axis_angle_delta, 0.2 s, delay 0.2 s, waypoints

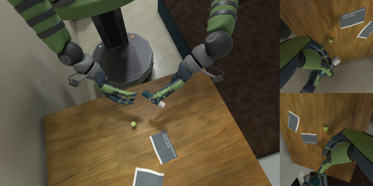R 728 5 203, 59 79 -19, 7 -28 -96, 40, tips 15 13 147, 23 68 144, 6 68 144. L 769 81 235, 28 -96 1, 18 6 98, 20, tips 15 -26 147, 24 -61 144, 6 -61 144. Camera 934 26 720, -38 2 -93, 30 95 -10

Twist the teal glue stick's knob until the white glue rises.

right position: -1.1 1.3 2.8; rotation: 0.49 0.61 -0.62 19.7; gripper: 4.0; thumb: 0.0 0.0 0.0; index: 0.0 0.0 0.0; middle: 0.0 0.1 0.0
left position: 0.0 0.0 0.0; rotation: -0.60 0.63 -0.49 0.5; gripper: 0.5; thumb: 0.3 -3.1 -0.4; index: -0.4 2.1 -0.8; middle: 0.0 1.2 -0.4
